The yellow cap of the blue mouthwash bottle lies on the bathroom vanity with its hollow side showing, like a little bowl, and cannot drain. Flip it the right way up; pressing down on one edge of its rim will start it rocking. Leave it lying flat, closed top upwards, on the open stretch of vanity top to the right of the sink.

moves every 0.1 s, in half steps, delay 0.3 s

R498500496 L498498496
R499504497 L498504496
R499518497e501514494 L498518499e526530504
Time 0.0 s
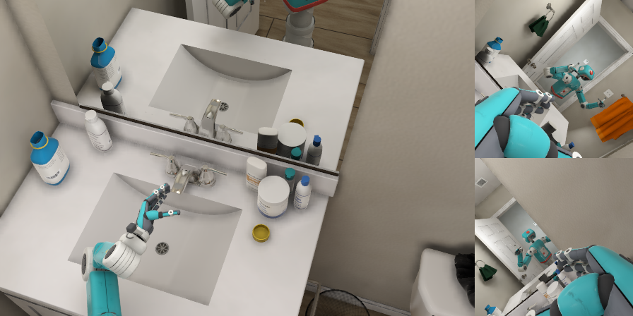C557 R530759299438488577578499563063t510492581i514569582m503570583r492570580l481569568e514807239 L460752386589487543541485410063t510508581i514431582m503430583r492430580l481431568e413799365

R498536499e503530490 L500536500e545554506
R498550499e502542489 L501548498e551568505
R499550497e501544491 L499550497e546566502
R498546496e501542494 L498546496e542560500
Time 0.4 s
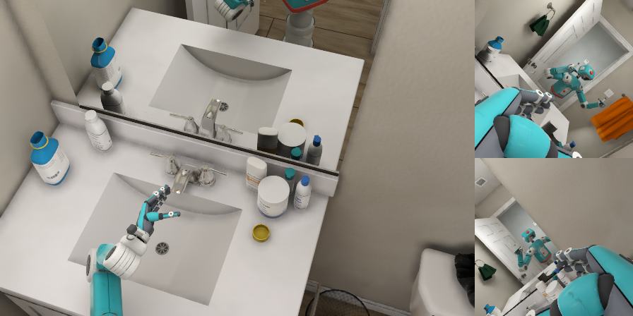C557 R530764299438488577578499563063t510492581i514569582m503570583r492570580l481569568e514810237 L460756386589487543541485410063t510508581i514431582m503430583r492430580l481431568e418805366

R498540496e504538498 L495540497e538550502
R497538498e505538499 L495538497e541548501
R497532498e507534500 L497532498e545540503
R497516498e507520500 L498516496e547522503
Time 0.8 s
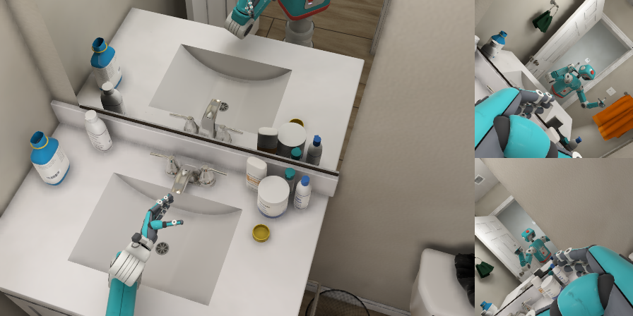C557 R531774299438488577578499563063t510492581i514569582m503570583r492570580l481569568e514819235 L461766386589487543541485410063t510508581i514431582m503430583r492430580l481431568e427818366

Le532508501
hold
L497500498
hold
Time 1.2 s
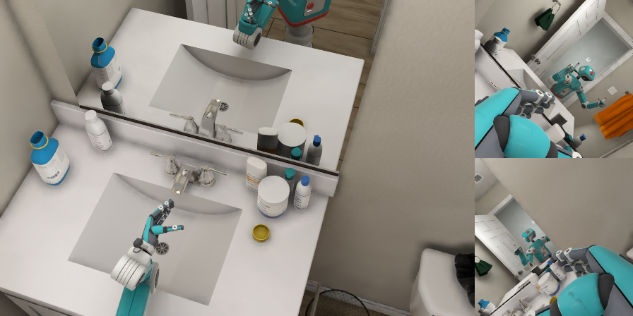C557 R531778299438488577578499563063t510492581i514569582m503570583r492570580l481569568e515824235 L460770385589487543541485410063t510508581i514431582m503430583r492430580l481431568e435822367

hold
hold
R498500496 Lr500502500
Li501500500m501500500r500515499l501508503
Lr501538487l503528502
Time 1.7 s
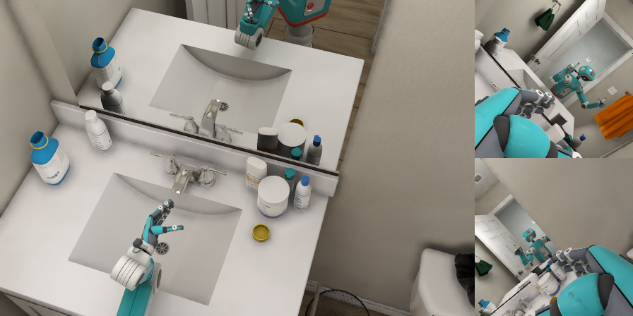C557 R530778299438488577578499563063t510492581i514569582m503570583r492570580l481569568e515824235 L460770385589487543541485410063t510508581i514431582m503430583r492430580l481431568e436823367

Li502500500m501500500r501540471l505541487
Lm501500500r501527467l504533471
Ll502516472
Lr500501491l500502482
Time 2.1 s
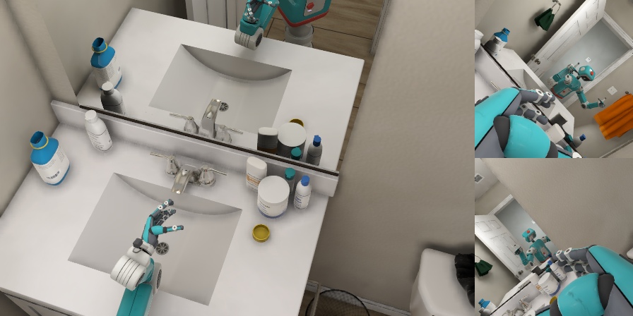C557 R530778299438488577578499563063t510492581i514569582m503570583r492570580l481569568e515824234 L460770385589487543541485410063t510508581i515431582m504430583r493465569l484458570e436823367

Lr500500498
Lr500500498
L507500500505502508500
L528502503511506525500e504500500
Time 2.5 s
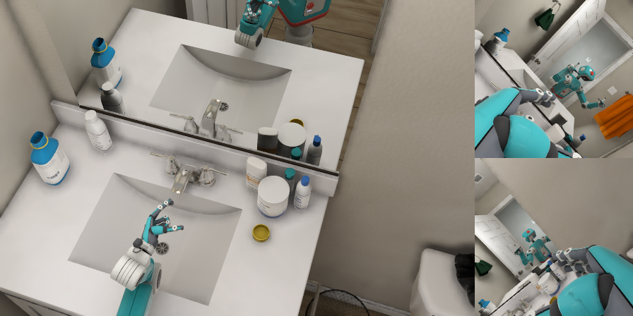C557 R530778299438488577578499563063t510492581i514569582m503570583r492570580l481569568e515824234 L460770385589487543541485410063t510508581i516431582m504430583r493474546l486474540e436823367

L554508507517512545500r500500499e509498501
L578516509527520565500e509496501
L598530512536526580500e507496500
L611550513544530594500e506496501
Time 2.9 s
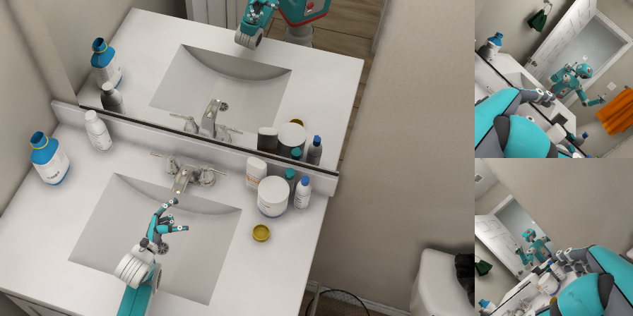C557 R530778299438488577578499563063t510492581i514569582m503570583r492570580l481569568e515824234 L467772386592500539539498408063t510508581i516431582m504430583r493474545l486474540e436822367

L616574516552534603500e507496500
L614596517558540609500e507496500
L601614518560542610500
L580626522559544605500
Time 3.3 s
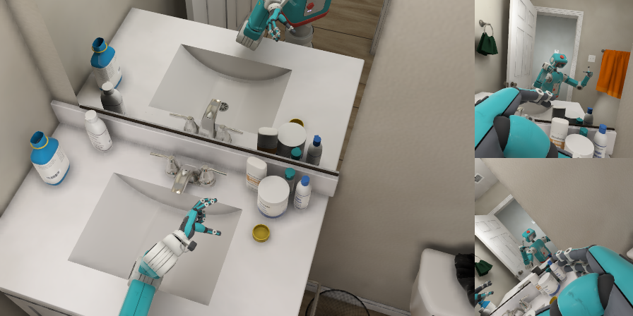C557 R530778299438488577578499563063t510492581i514569582m503570583r492570580l481569568e515824234 L489783389582550527504543410063t510508581i516431582m504430583r493474544l486474540e437821367

L559630526555544598500
L539626528552542589500e507498500
L521614527545538576500e504498500
L505594524538530562500e504500500
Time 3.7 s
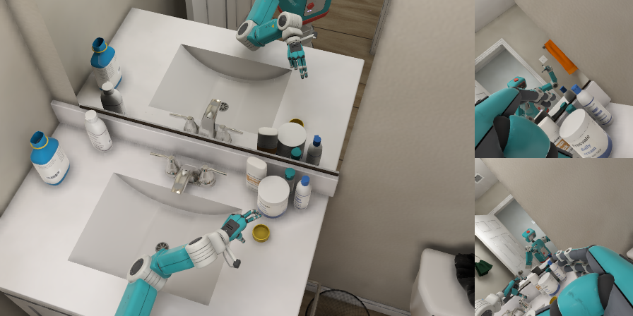C557 R530778299438488577578499563063t510492581i514569582m503570583r492570580l481569568e515824234 L506810395537585538439553441063t510508581i516431582m504430583r493474544l486474540e438821367

L498568520528524547500e505500499
L496540511518516529500
L495518504508506514500
hold
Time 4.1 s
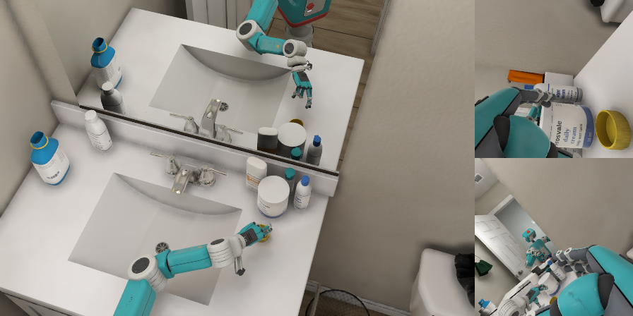C557 R530778299438488577578499563063t510492581i514569582m503570583r492570580l481569568e515824234 L509830401508582557409529471063t510508581i516431582m504430583r493474544l486474540e438821367

hold
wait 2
L498498496
L496496495
hold
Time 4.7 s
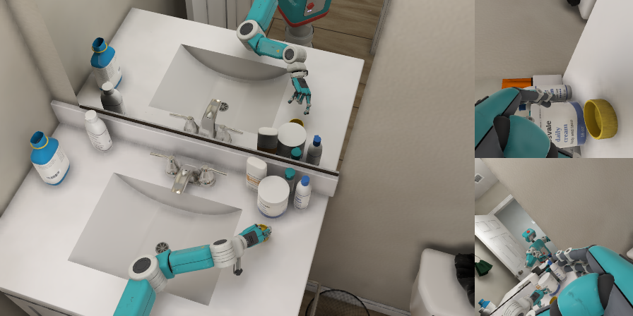C557 R530778299438488577578499563063t510492581i514569582m503570583r492570580l481569568e515824234 L508833402504580559406524474063t510508581i516431582m504430583r493474544l486474540e438821367

hold
L525504505507500504500
L553512513514498508500
L571522521516496512500
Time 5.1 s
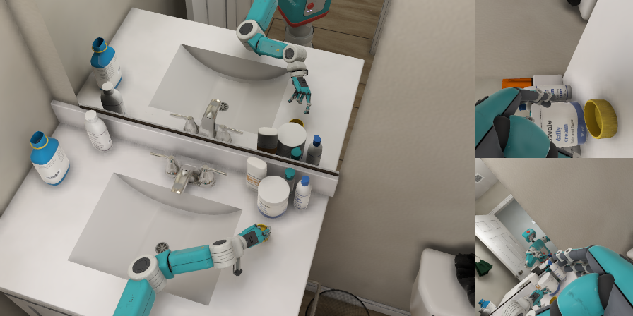C557 R530778299438488577578499563063t510492581i514569582m503570583r492570580l481569568e515824234 L508832401504580559406524474063t510508581i516431582m504430583r493474544l486474540e438821367

L569528529514496511500
R497498498 L543528526510498506500
L515524521
L504520509
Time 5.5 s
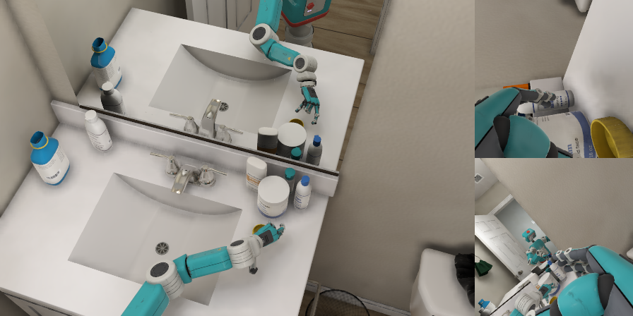C557 R531778299438488577578499563063t510492581i514569582m503570583r492570580l481569568e515824234 L521837407497575567405519474063t510508581i516431582m504430583r493474544l486474540e454820362

L502518497
L504516489
L507514488
L507512488
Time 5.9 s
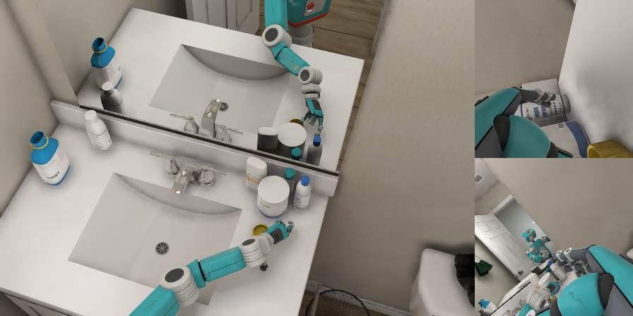C557 R530778299438488577578499563063t510492581i514569582m503570583r492570580l481569568e515824234 L524842409496573568405519474063t510508581i516431582m504430583r493474544l486474540e459820359

L505512487
L505510487
L507508488
L507504488
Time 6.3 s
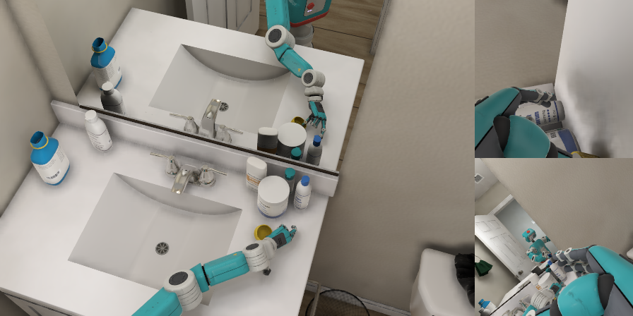C557 R531778299438488577578499563063t510492581i514569582m503570583r492570580l481569568e515824234 L527845407496573568405519475063t510508581i516431582m504430583r493474544l486474540e461821357

L505502487
L505496487
L505488487
L508478484494500499500
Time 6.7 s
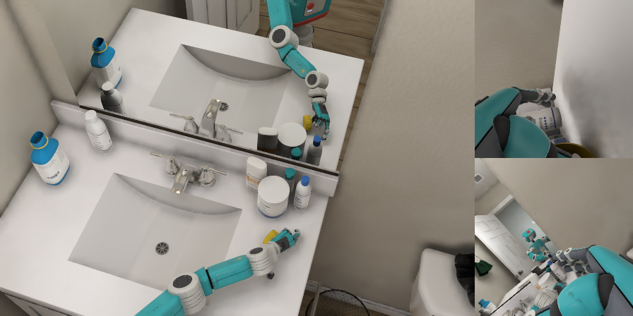C557 R531778299438488577578499563063t510492581i514569582m503570583r492570580l481569568e515824234 L529846405496573568405519475063t509508581i516431582m504430583r493474544l486474540e464821355

L509470485488498497500
L503466488482494494500
L493466489475490492500
L484464492468488488500
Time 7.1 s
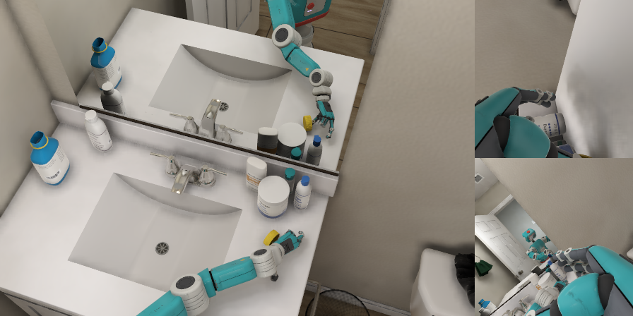C557 R530778299438488577578499563063t510492581i514569582m503570583r492570580l481569568e515824234 L532843403497576565406519473063t510508581i516431582m504430583r493474544l486474540e467818354

L480462495461486484500
L474464496458484480500
L469474498458484477500
L461482502459486471500
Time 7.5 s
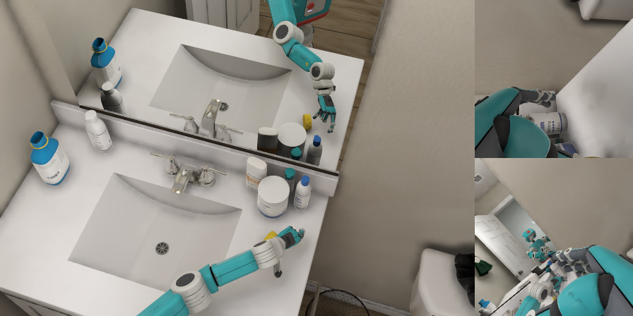C557 R530778299438488577578499563063t510492581i514569582m503570583r492570580l481569568e515824234 L531836401499589546410519461063t510508581i516431582m504430583r493474544l486474540e467814355

L456488507458488468500
L453494509460488465500
L450500510463488461500
L449504511465490461500e439530520
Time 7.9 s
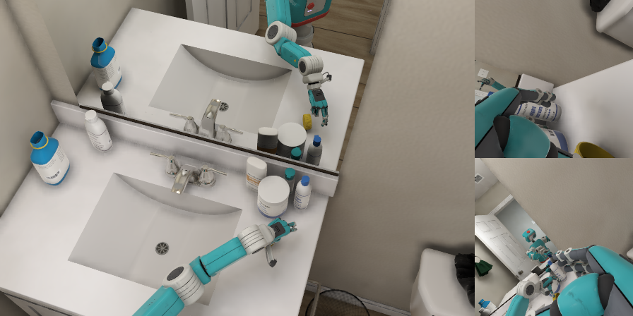C557 R530778299438488577578499563063t510492581i514569582m503570583r492570580l481569568e515824234 L524832402514597518419522446063t510508581i516431582m504430583r493474544l486474540e459816360

L452506511469492463500e445528514
L461504507478494471500
L475502503486496480500
L487502502
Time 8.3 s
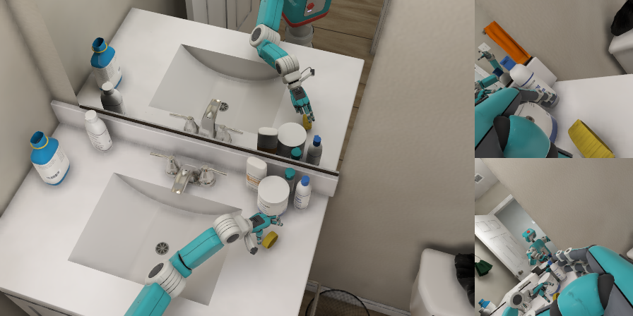C557 R530778299438488577578499563063t510492581i514569582m503570583r492570580l481569568e515824234 L515832404541591495430527434063t510508581i516431582m504430583r493474544l486474540e447823364

L494500499498500496500
L498500496
hold
hold
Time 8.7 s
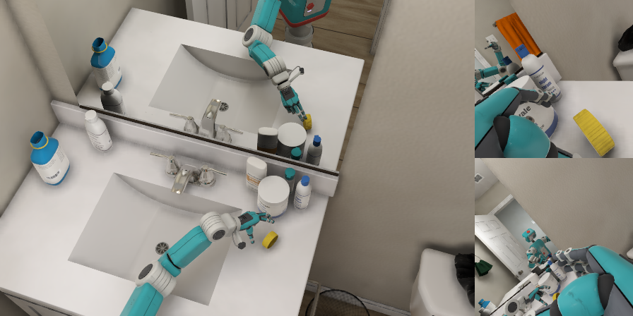C557 R530778299438488577578499563063t510492581i514569582m503570583r492570580l481569568e515824234 L512833405549587490434529431063t510508581i516431582m504430583r493474544l486474540e443825365

hold
L500506496496502495500
L505516496491504488500
L510528494487506478500
L512536496483506474500
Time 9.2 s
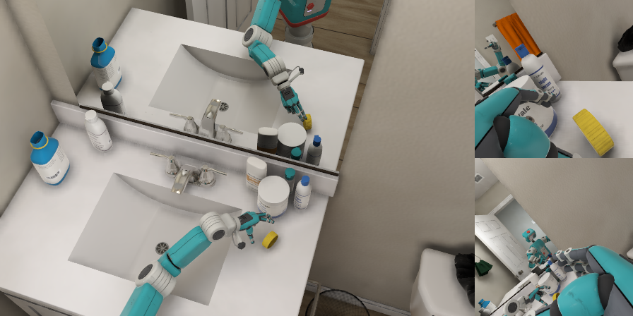C557 R530778299438488577578499563063t510492581i514569582m503570583r492570580l481569568e515824234 L513833404550586489434529431063t510508581i516431582m504430583r493474544l486474540e443826364

L512536496481506473500
L512530496484506476500t500497501i500503501
L508520495490504482500t500491502i499505501m500503500r500500499l501500499
L504510498494502490500t500494501i500505501m500505500l501500500
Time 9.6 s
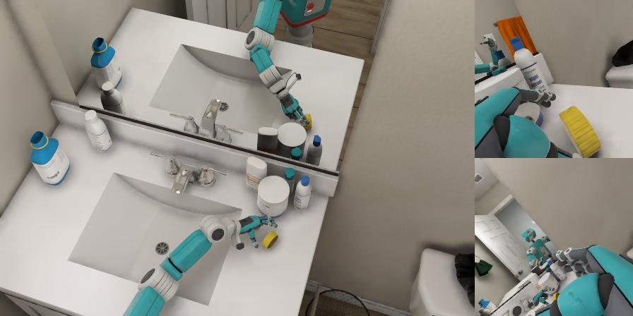C557 R530778299438488577578499563063t510492581i514569582m503570583r492570580l481569568e515824234 L516840404563574477436532430063t510508581i516431582m504430583r493474544l486474540e445829362

L499504497498502496500t500495500i500505500m500505500
Lt500498499m500505500
Lt500497499i500503499m500505500
Lt500496500i500504500m500505500
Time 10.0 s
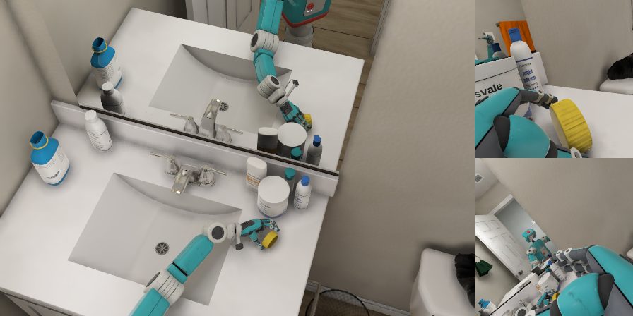C557 R530778299438488577578499563063t510492581i514569582m503570583r492570580l481569568e515824234 L517843404569567471438534430055t510501583i516436583m504435583r493474544l486474539e448830361

Lt500494500i500504500m500505500
Lt500494500i500505500m500505500
Lt500499500i499500500m500502500
Lt500494500i500502500m500502500
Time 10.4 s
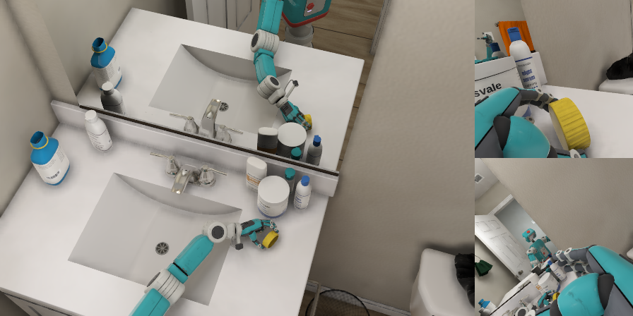C557 R530778299438488577578499563063t510492581i514569582m503570583r492570580l481569568e515824234 L517843404569567471437534430047t510497582i516441583m504440583r493474544l486474539e448830361

Lt501487499i500505500m500505499r500500498l500500499
Lt501483499i500508500m500507499l500500498
hold
Lt501484499i499509500m500509499r500500498l501500498
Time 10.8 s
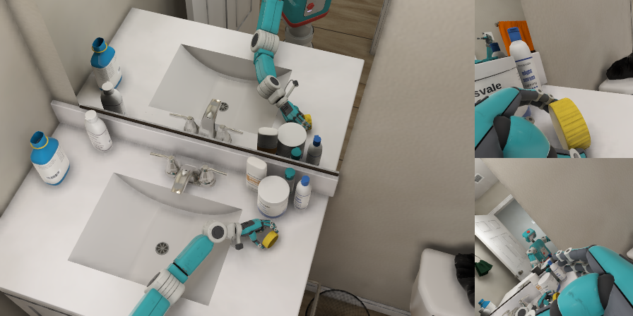C557 R530778299438488577578499563063t510492581i514569582m503570583r492570580l481569568e515824234 L517843404569567471437534430045t510496582i516441583m504441583r493474543l486474539e448830361

hold
Lr500500498
Lr500500498l500500498
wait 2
L497498493
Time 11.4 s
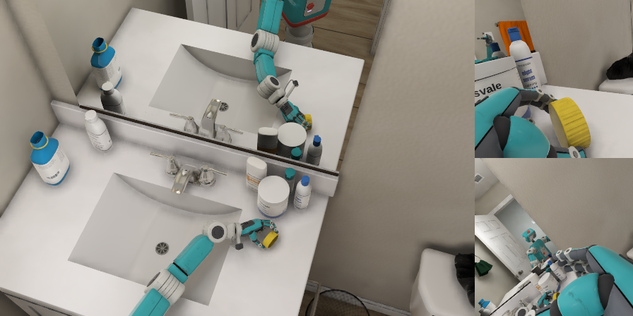C557 R530778299438488577578499563063t510492581i514569582m503570583r492570580l481569568e515824234 L517843404569567471437534430044t510496582i516442583m504441583r493474539l486474535e448830361

hold
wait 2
L496494495502500504500
L497492493505498508500
L498488492510498518500
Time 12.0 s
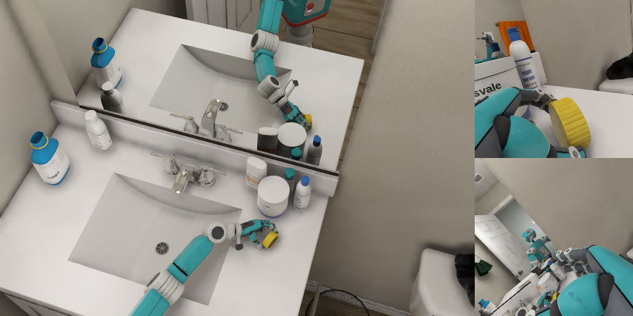C557 R530778299438488577578499563063t510492581i514569582m503570583r492570580l481569568e515824234 L517843404569567471437534430044t510495582i516442583m504441583r493474539l486474535e448830361

L499484490515498525500
L498482487520498533500
L498482485523498539500
L498482480526498541500t500483498r500499499l500499499
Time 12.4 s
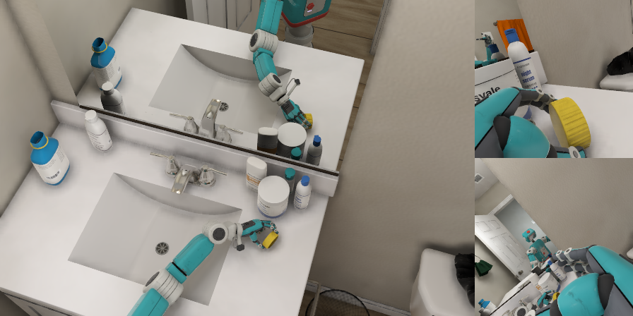C557 R530778299438488577578499563063t510492581i514569582m503570583r492570580l481569568e515824234 L517842403562574475435532431044t510496582i516442583m504441583r493474539l486474535e447829362

L497486477529500541500
L495490476531502542500
L497492475533502543500
L498496473536504545500
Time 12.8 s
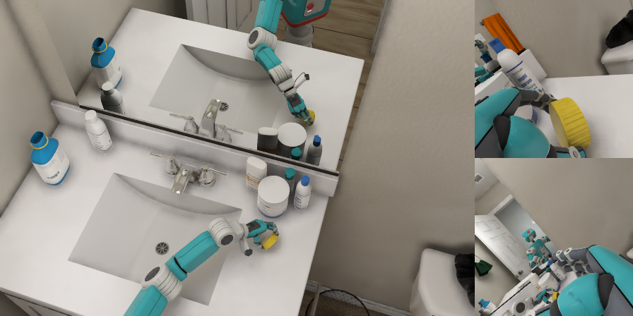C557 R530778299438488577578499563063t510492581i514569582m503570583r492570580l481569568e515824234 L517839400539592491428524435044t510495582i516442583m504441583r493474539l486474534e447825363

L498502473536504545500
L496506472539506544500
L496508472540508542500
L495512476539510540500
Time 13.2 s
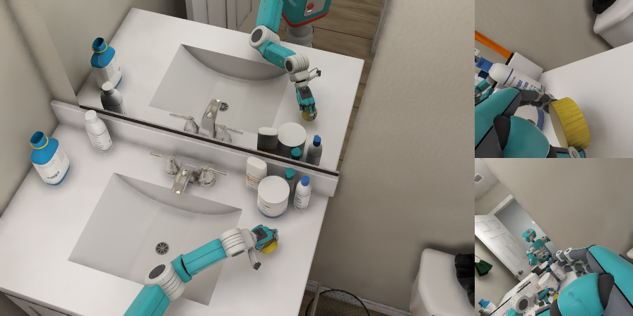C557 R530778299438488577578499563063t510492581i514569582m503570583r492570580l481569568e515824234 L516839396508599515420515442044t510495582i516442583m504441583r493473538l486473534e451823363

L496516479535510535500
L499518483530508527500
L498518487526506523500
L498516492519506516500
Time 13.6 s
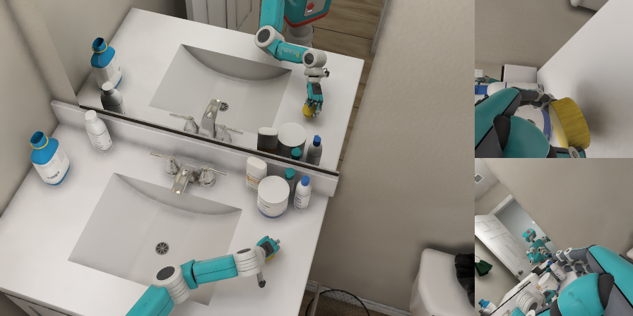C557 R530778299438488577578499563063t510492581i514569582m503570583r492570580l481569568e515824234 L515841392481589542414505449044t510495582i516442583m504441583r493473538l486473534e455823361

L496512495513504510500
L497508498506502506500
L497506498502500504500
L497508498
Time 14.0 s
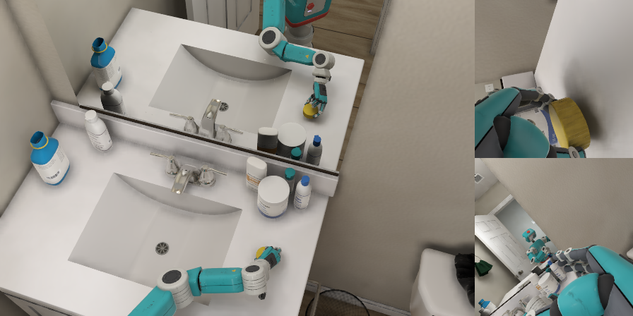C557 R531778299438488577578499563063t510492581i514569582m503570583r492570580l481569568e515824234 L515844390471576557411501454044t510495582i516442583m504441583r493473538l486473534e456824359

L497508498
hold
L498502499t502484498r500499499
hold
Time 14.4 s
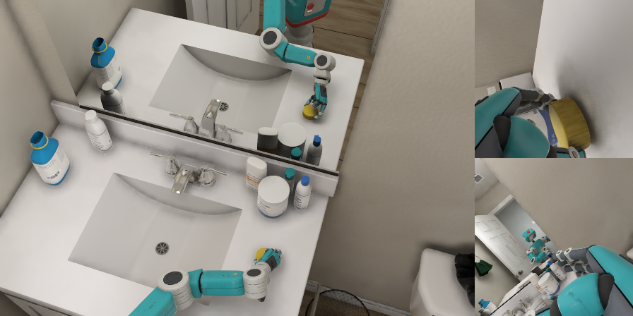C557 R530778299438488577578499563063t510492581i514569582m503570583r492570580l481569568e515824234 L515846390469574559411499454044t510495582i516442583m504441583r493473538l486473534e456825359

L496500500
hold
hold
Lt501492500i500505500m500504500
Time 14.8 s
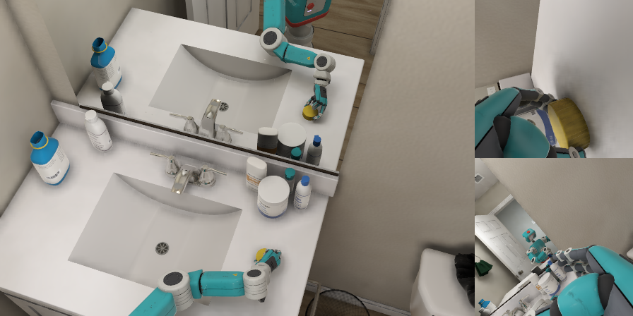C557 R530778299438488577578499563063t510492581i514569582m503570583r492570580l481569568e515824234 L515846390469574559411500454044t510495582i516442583m504441583r493473537l486473534e456825359

Lt499500500i500500501m500501500
Lt500502500i500498500m500498500
Lt500504500i500496500m500496500
Lt501508500i500492500m500492500r500500501l500500501
Li500494500m500494500
Lt500504500i500498500m500497500r500501504l500501503
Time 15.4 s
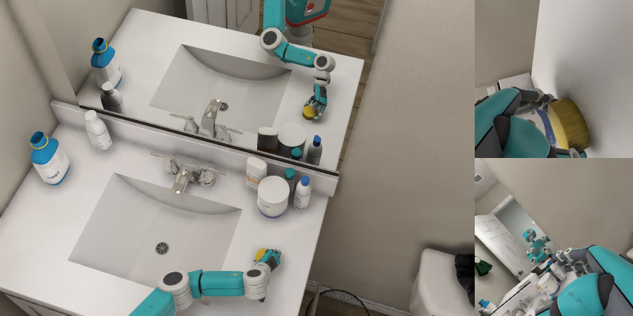C557 R531778299438488577578499563063t510492581i514569582m503570583r492570580l481569568e515824234 L515847390469575559411499454048t510498582i516440583m504440583r493472537l486473534e456825359

Lr500501503
L498488496t500503499i500497499m500496500
L500472493r500500503l501500503
L504452486498500499500r500500501l500500501
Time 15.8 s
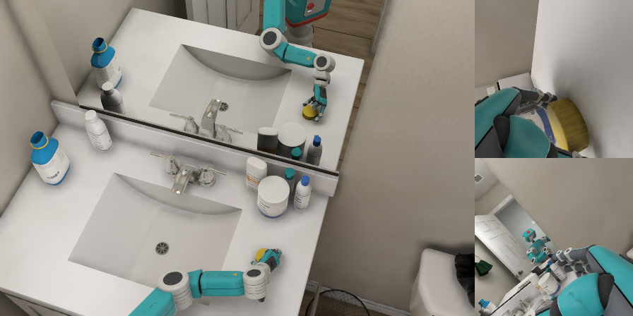C557 R530778299438488577578499563063t510492581i514569582m503570583r492570580l481569568e515824234 L515847390469575559411499454061t510505582i516434583m504434583r494473540l486474536e456825359

L506434474493500496500m500499500r500500501l500500501
L507420465488500493500i500499500r500500501l500500501e524462498
L508414463488500493500e525456497
L507424469490500494500
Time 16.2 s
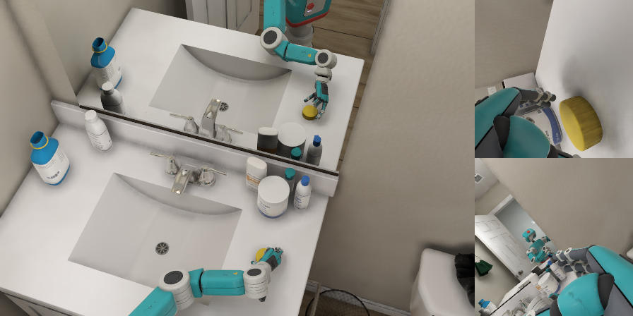C557 R530778299438488577578499563063t510492581i514569582m503570583r492570580l481569568e515824234 L516840388469575558411499454063t510508581i516431582m504430583r494473542l486474538e458822359

L503444479489500496500
L500468488492500498500
hold
L497496498
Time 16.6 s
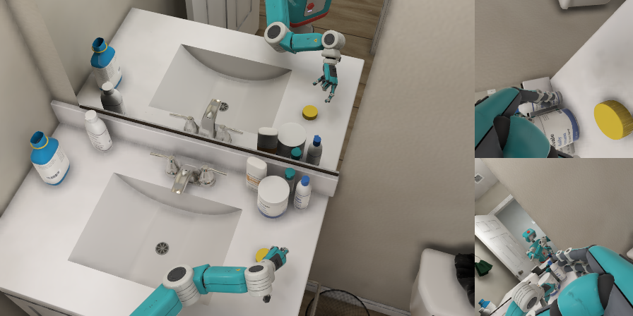C557 R531778299438488577578499563063t510492581i514569582m503570583r492570580l481569568e515824234 L518824381473581552411500454063t510508581i516430582m504430583r494473543l486474539e462814359

hold
hold
L496500500
hold
